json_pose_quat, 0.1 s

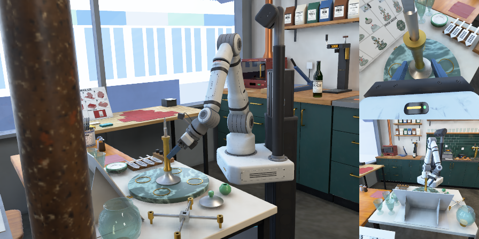R 428 250 146, 69 -22 -69, -30 -95 0, 63. Base. Camera 496 1560 557, -8 -98 -20, -99 9 -5
{"arm": {"position": [0.428, 0.250, 0.146], "rotation": [0.060, 0.907, -0.141, 0.392], "gripper": 0.063}, "base": [0.000, 0.000, 0.000]}

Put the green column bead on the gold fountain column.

{"arm": {"position": [0.392, 0.265, 0.153], "rotation": [0.049, 0.920, -0.129, 0.367]}}
